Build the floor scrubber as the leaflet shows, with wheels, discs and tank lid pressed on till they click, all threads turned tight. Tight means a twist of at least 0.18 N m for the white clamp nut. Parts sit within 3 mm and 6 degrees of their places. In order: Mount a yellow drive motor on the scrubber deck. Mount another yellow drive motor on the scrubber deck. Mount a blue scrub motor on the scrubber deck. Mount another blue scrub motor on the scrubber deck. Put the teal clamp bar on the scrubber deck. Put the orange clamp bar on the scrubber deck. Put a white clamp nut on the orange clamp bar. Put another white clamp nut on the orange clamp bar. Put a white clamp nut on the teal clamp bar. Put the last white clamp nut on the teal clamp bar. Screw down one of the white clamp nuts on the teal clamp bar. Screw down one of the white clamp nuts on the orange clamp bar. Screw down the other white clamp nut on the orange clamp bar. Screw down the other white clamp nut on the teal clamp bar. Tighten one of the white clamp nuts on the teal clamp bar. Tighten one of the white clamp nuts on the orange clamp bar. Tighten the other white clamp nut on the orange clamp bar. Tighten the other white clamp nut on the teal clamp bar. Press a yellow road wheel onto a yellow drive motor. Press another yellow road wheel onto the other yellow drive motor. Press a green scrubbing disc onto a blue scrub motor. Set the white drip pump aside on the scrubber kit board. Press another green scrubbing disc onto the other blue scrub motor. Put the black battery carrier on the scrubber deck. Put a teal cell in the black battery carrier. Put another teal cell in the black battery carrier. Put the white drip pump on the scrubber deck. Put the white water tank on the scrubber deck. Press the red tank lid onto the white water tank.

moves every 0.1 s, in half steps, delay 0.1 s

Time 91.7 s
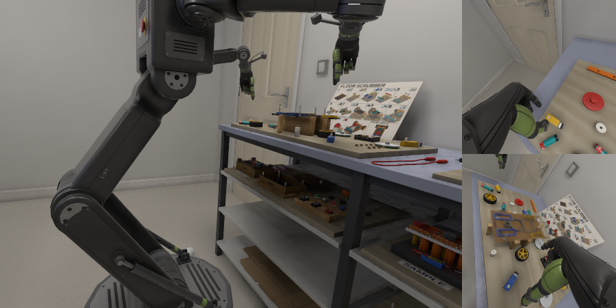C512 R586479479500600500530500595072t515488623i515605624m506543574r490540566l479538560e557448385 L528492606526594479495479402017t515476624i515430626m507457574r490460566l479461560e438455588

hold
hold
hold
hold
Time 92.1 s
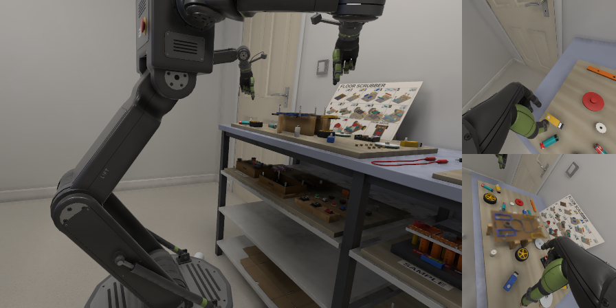C512 R586479479500600500530500595072t515488623i515605624m506543574r490540566l479538560e557448385 L528492606526594479495479402017t515476624i515430626m507457574r490460566l479461560e438455588

hold
hold
L502514495503488512500t500511500i500489500
L510534492503474524500t500523500i500477500
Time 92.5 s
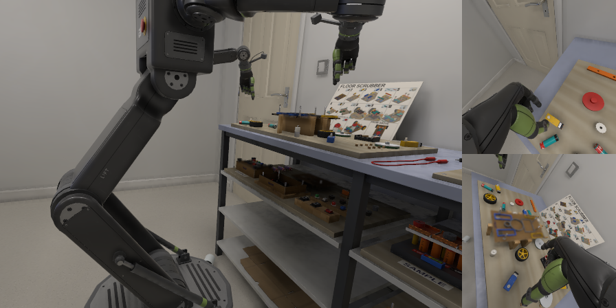C512 R586479479500600500530500595072t515488623i515605624m506543574r490540566l479538560e557448385 L528493606526594479497479402017t515476624i515430626m507457574r490460566l479461560e438455588

L517554489506464536500t500523500i500478500
L518564486507458543500i500487499
L516566487509456544500
L515562490508458540500
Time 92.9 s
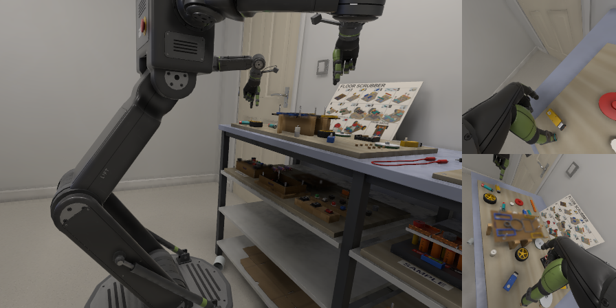C512 R587479479500600500530500595072t515488623i515605624m506543574r490540566l479538560e557448385 L531506604503599487529486405053t515500625i515407626m507457574r490460566l479461560e456458584

L511556491507466534500
L507550491506476526500
L500530496503486514500
L497510499
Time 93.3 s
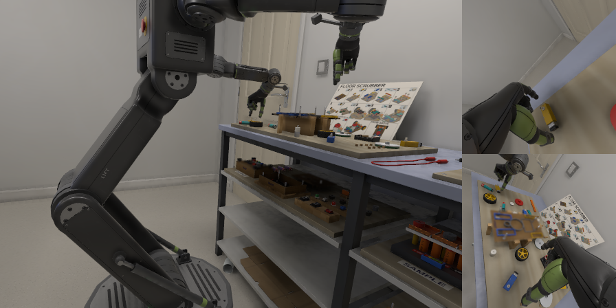C512 R587479478500600500530500595072t515488623i515605624m506543574r490540566l479538560e557448385 L533518602483598490551500414054t515501624i515406625m507457574r490460566l479461560e477462572

hold
hold
hold
hold
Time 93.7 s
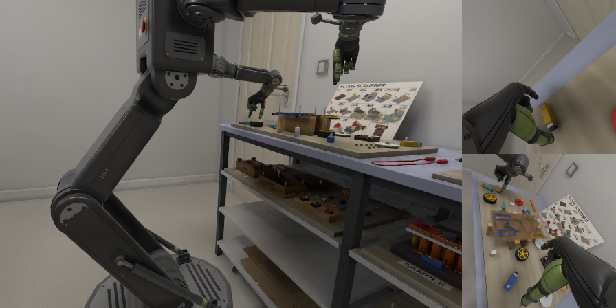C512 R586479478500600500530500595072t515488623i515605624m506543574r490540566l479538560e557448385 L533518602483598490552500415054t515501624i515406625m507457574r490460566l479461560e479463570

L498498501
hold
hold
hold
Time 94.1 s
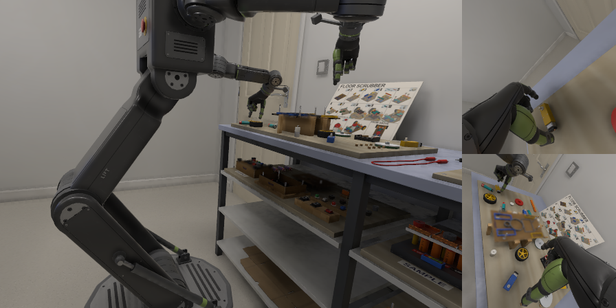C512 R587479478500600500530500595072t515488623i515605624m506543574r490540566l479538560e557448385 L533518603483598490552500415054t515501624i515406625m507457574r490460566l479461560e479463570

hold
hold
hold
hold
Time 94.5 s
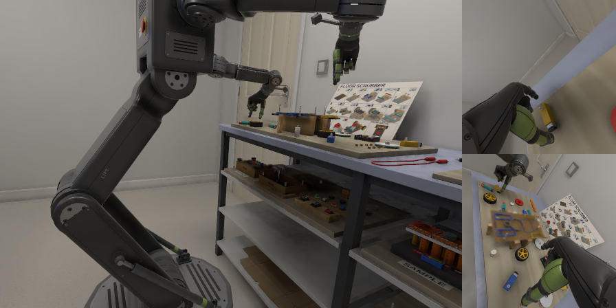C512 R587479478500600500530500595072t515488623i515605624m506543574r490540566l479539560e557448385 L533518603483598490552500415054t515501624i515406625m507457574r490460566l479461560e479463570

hold
hold
hold
hold
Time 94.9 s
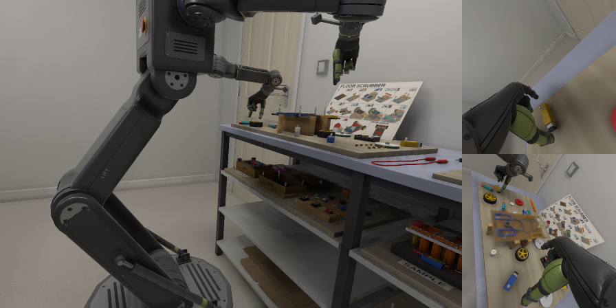C512 R587479478500600500530500595072t515488623i515605624m506543574r490540566l479538560e557448385 L533518603483598490552500415054t515501624i515406625m507457574r490460566l479461560e479463570

hold
hold
hold
hold
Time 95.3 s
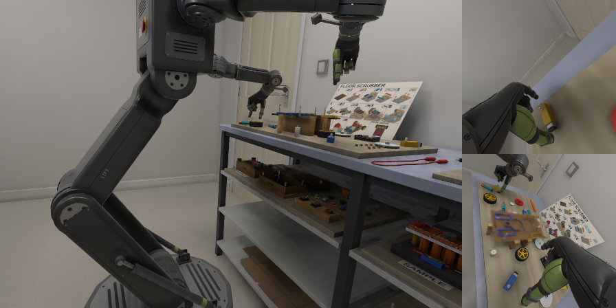C512 R587479478500600500530500595072t515488623i515605624m506543574r490540566l479539560e557448385 L533518603483598490552500415054t515501624i515406625m507457574r490460566l479461560e479463570

hold
hold
L497508499
L498518496
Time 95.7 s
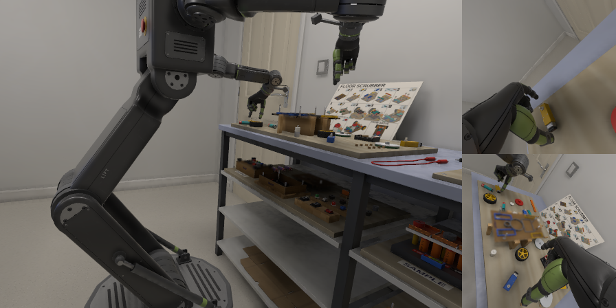C512 R587479478500600500530500595072t515488623i515605624m506543574r490540566l479538560e557448385 L533518603483598490552500415054t515501624i515406625m507457574r490460566l479461560e479463570

L498522494
L496518495
L495516498
L495516498
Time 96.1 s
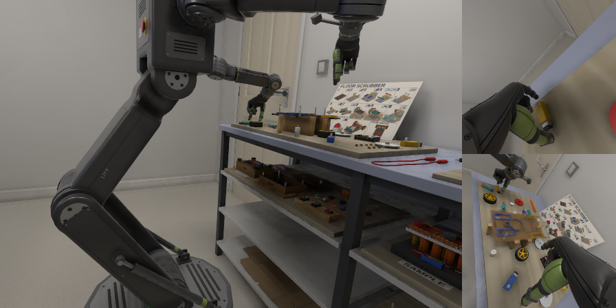C512 R587479478500600500530500595072t515488623i515605624m506543574r490540566l479538560e557448385 L533523602483598490552500415054t515501624i515406625m507457574r490460566l479461560e479465569

hold
hold
L497498499
hold
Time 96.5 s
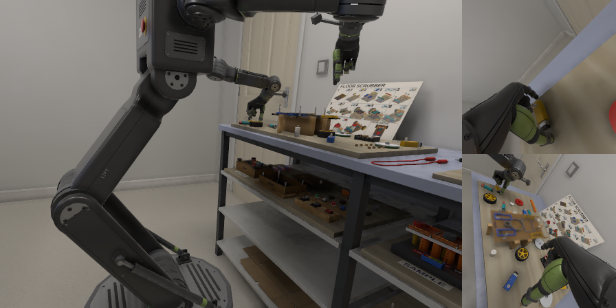C512 R587479478500600500530500595072t515488623i515605624m506543574r490540566l479538560e557448385 L532525602483598490552500415054t515501624i515406625m507457574r490460566l479461560e479466569

hold
hold
hold
hold
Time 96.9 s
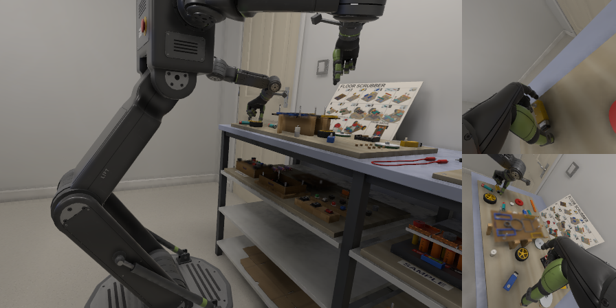C512 R587479478500600500530500595072t515488623i515605624m506543574r490540566l479538560e557448385 L532525602483598490552500415054t515501624i515406625m507457574r490460566l479461560e479466569

Lt500492500i500509500
Lt500488500i500512500
Lt500489500i500511500
Lt500496500i500505500
